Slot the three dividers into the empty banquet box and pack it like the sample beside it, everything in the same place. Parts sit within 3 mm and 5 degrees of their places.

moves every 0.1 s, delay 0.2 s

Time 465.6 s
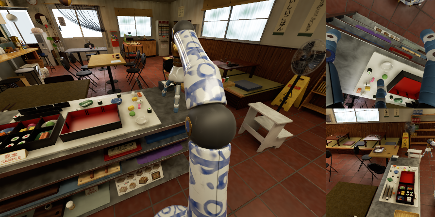C533 R511567369500600499406500467142t500418647i571541647m429541647e519542298

hold
R500499500
R500496500e500496500
R500491500e500491500
R500486500e500486499
R500483500e500482499
R500479500e500479500
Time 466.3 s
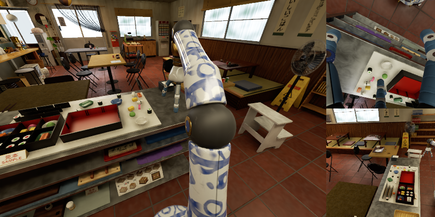C533 R511567369500600499406500467142t500418647i571541647m429541647e519542298

R500476500e500479502
R500474500e500480503
R500475500e500480503
R501478500e500479501
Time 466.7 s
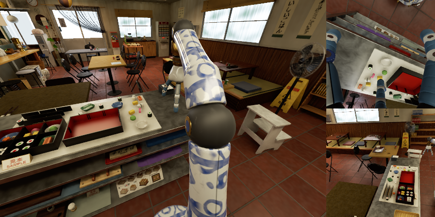C533 R511566369500600499406500467142t500418647i571541647m429541647e519541299

R501479500e500479500
R500479500e500479500
R499479500e500479500
R500480500e500479499
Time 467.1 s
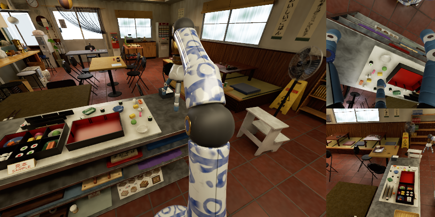C533 R511565369500600499406500467142t500418647i571541647m429541647e519541299

R501479500e500479500
R500479500e500479500
R500478500e500479500
R500479500e500479500
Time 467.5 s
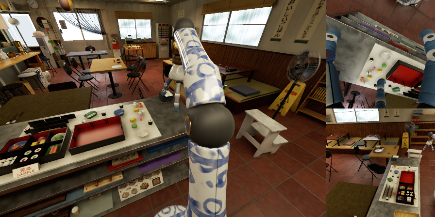C533 R511565369500600499406500467142t500418647i571541647m429541647e519542299

R500480500e500479499
R500479500e500479500
R500479500e500479499
R500479500e500479500
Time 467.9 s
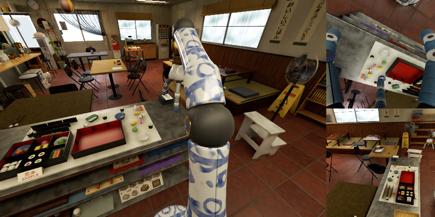C533 R511565369500600499406500467142t500418647i571541647m429541647e519542299

R500479500e500479500
R500479500e500479500
R500479500e500479500
R500479500e500479500
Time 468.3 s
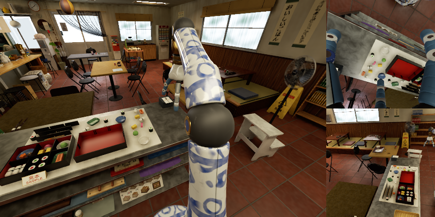C533 R511565369500600499406500467142t500418647i571541647m429541647e519541299

R500479500e500479500
R500479500e500479500
R500479500e500479500
R500480500e500479499
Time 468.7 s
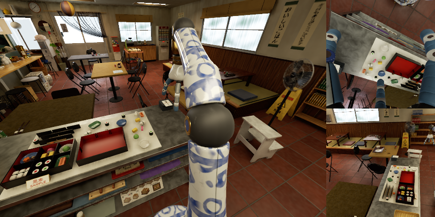C533 R511565369500600499406500467142t500418647i571541647m429541647e518541299

R500480500e500479499
R500481500e500478498
R500484500e500477496
R500489500e500483496
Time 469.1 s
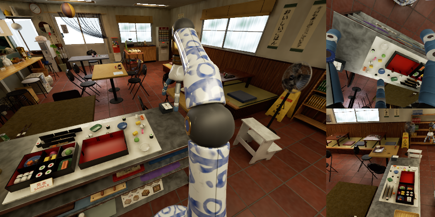C533 R511566369500600499406500467142t500418647i571541647m429541647e519541299

R500493500e500491499
hold
hold
hold
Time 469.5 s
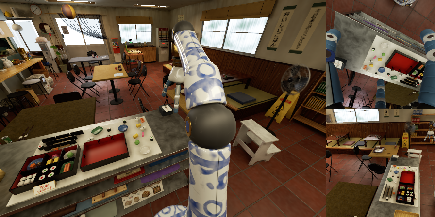C533 R511567369500600499406500467142t500418647i571541647m429541647e519542298

B501502500
B503506500
B506512501
B510519502
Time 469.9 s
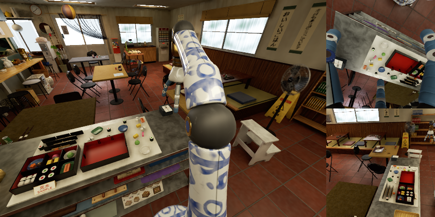C533 R511567369500600499406500467142t500418647i571541647m429541647e518542298

B513525502
B515530502
B518535503
B520541503
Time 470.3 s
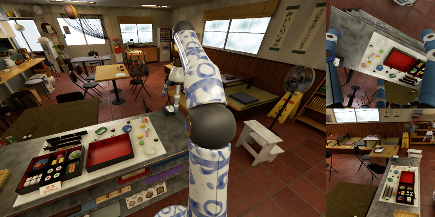C533 R511567369500600499406500467142t500418647i571541647m429541647e520542297

B523545503
B525549504
B527553504
B528557504
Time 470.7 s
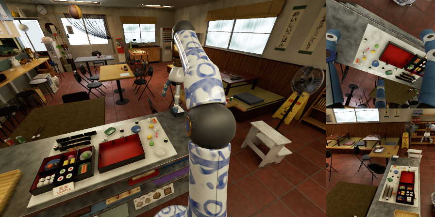C533 R511567370500600499406500467142t500418647i571541647m429541647e522542297

B530560505
B531562505
B532564505
B533565505
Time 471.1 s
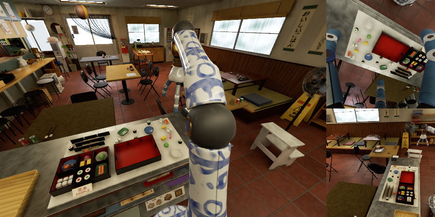C533 R511567369500600499406500467142t500418647i571541647m429541647e518542298

B533566505
B533566505
B533566505
B533565505
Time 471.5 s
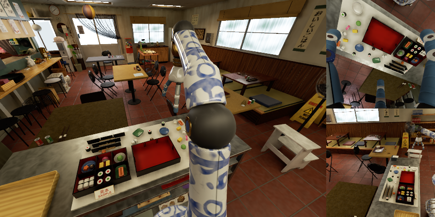C533 R511567369500600499406500467142t500418647i571541647m429541647e519542298

B532563505
B531561504
B529558504
B528555504
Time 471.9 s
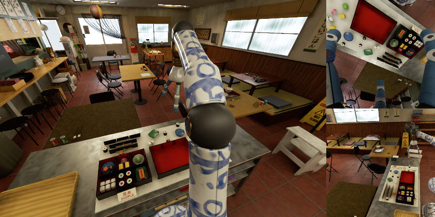C533 R511567369500600499406500467142t500418647i571541647m429541647e519542298

B526552504
B524548504
B522543504
B520539503
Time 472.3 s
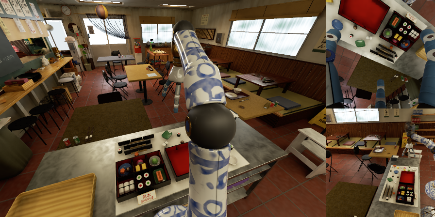C533 R511567369500600499406500467142t500418647i571541647m429541647e519542298

B517534502
B514528502
B511522502
B508516501
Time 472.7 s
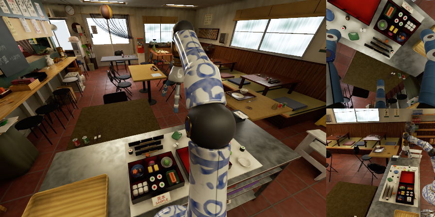C533 R511567369500600499406500467142t500418647i571541647m429541647e521542298

B505511501
hold
hold
hold
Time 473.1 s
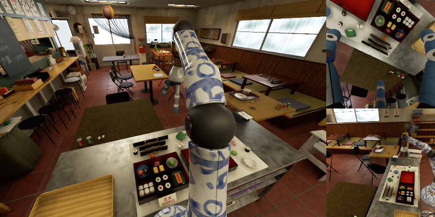C533 R511567369500600499406500467142t500418647i571541647m429541647e519542298

hold
hold
hold
hold
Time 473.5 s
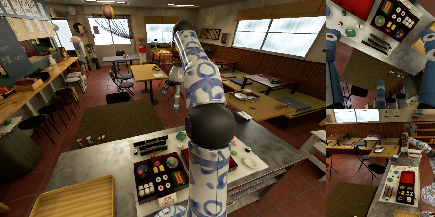C533 R511567369500600499406500467142t500418647i571541647m429541647e519542298

R496511505500505500500t500505500i496498500m504498500
R491524511500510500500t500510500i491495500m509495500
R487536518500515500500t500512500i490494500m510494500
R484544521500519500500t500510500i491495500m509495500
R482549523501521500500t500507500i491495500m509495500
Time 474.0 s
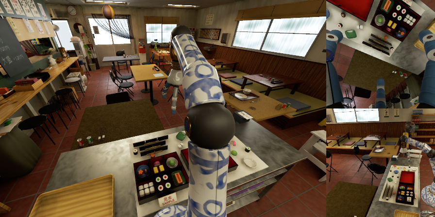C533 R509572372500600499403500474138t500423647i566538647m434538647e518542298

R481551524501521500500t500505500i491495500m509495500
R482551524501521500500t500505500i491495500m509495500
R482551524501521501500t500506500i491495500m509495500
R481551524501521501500t500507500i491494500m509494500
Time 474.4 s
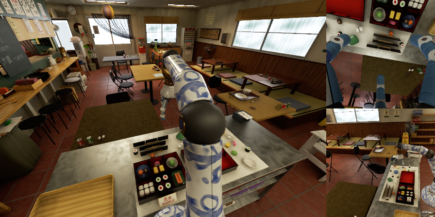C533 R500595382500600499400500507110t500435647i553531647m447531647e514545305

R481551524501522500500t500508500i491494500m509494500
R481551524501522500500t500508500i490494500m510494500
R481551524501522500500t500508500i490494500m510494500
R481550524501521501500t500508500i489494500m511494500
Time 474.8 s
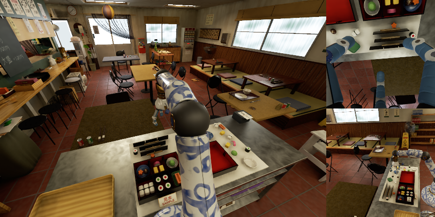C533 R493615391500600499406501535091t500442647i544525647m456525647e511549312

R482550525501521501500t500508500i489494500m511494500
R482551525501521500500t500511500i489494500m511494500
R481551525501522500500t500512499i489494499m511494499
R481551525501522500500t500512499i489494499m511494499
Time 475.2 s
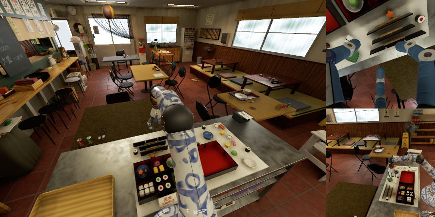C533 R485637401500600499422501562065t500452647i532519647m468518647e505560324

R481551524502521501500t500513500i495497500m505497500
R482550524502520501500t500512500i496497500m504498500
R483546522501519501500t500511500m502499500
R486538518501516500500t500502499i494496498m506496498
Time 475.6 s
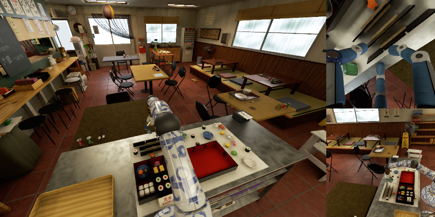C533 R476661413500600499449501586036t500469647i521512647m479512647e496581338

R489528514501512500500t500508496i485492493m515491493
R494514508501507501500t500501500i499500500m501500500
Rt500507498i494497497m506497497
R500499500t500497502i507504503m493504503
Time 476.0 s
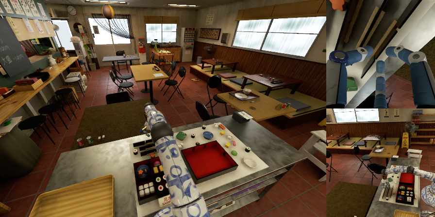C533 R471676419500600499468501595016t500478644i512507643m488506643e493596344

Rt500499501i502501501m498501501
R500501501t500499502i506504503m494503503
R499506504i504502502
R497513507501499499500m497502501
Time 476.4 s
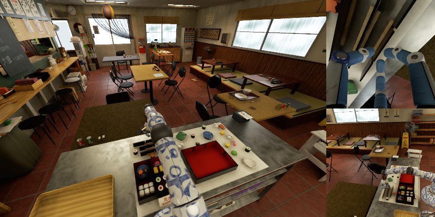C533 R471677420500600500469500595022t500478646i515509645m485509645e493596343

R498518505
R499519502
R500515501
R500511500
